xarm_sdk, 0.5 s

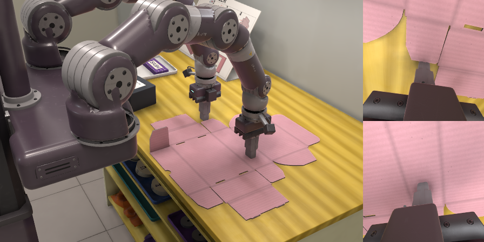R 532 -57 15, 1 0 -100, 100 2 1, 0. L 527 193 16, 0 1 -100, -100 -1 0, 0. Base. Camera -151 -862 737, 42 75 -51, 87 -49 -1
right.set_servo_cartesian([532.3, -56.6, 14.8, 179.5, 0.2, 91.0])
right.set_gripper_position(0)
left.set_servo_cartesian([526.9, 192.8, 15.8, 180.0, 0.6, -89.4])
left.set_gripper_position(0)
base.move(0.0, 0.0, 0.0)

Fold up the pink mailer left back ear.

right.set_servo_cartesian([530.8, -55.3, 7.1, 179.6, -0.1, 90.9])
right.set_gripper_position(2)
left.set_servo_cartesian([527.2, 185.4, 36.8, 179.9, 0.0, -89.5])
left.set_gripper_position(1)
base.move(0.0, -0.1, 0.0)
